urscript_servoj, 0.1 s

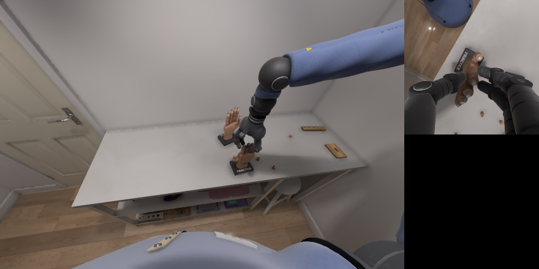R joints 118 42 -120 137 -68 6 141, 535 -195 1079, 1 0 -100, 76 64 1, 21, tips 0 -22 177, 15 20 178, -15 21 178. Torso joints 795. Base. Camera 135 -3 1608, 67 3 -75, 4 -100 0
servoj([2.0628, 0.7327, -2.0894, 2.3937, -1.1945, 0.1038, 2.4588])
rq_move(220)
set_thumb([0.000, -0.022, 0.177])
set_index([0.015, 0.020, 0.178])
set_middle([-0.015, 0.021, 0.178])
set_torso([0.795])
set_base([0.000, 0.000, 0.0000])

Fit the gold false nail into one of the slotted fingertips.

servoj([2.0753, 0.7342, -2.0897, 2.3942, -1.1947, 0.1157, 2.4579])
rq_move(221)
set_middle([-0.015, 0.020, 0.178])
set_base([0.000, 0.000, -0.0002])
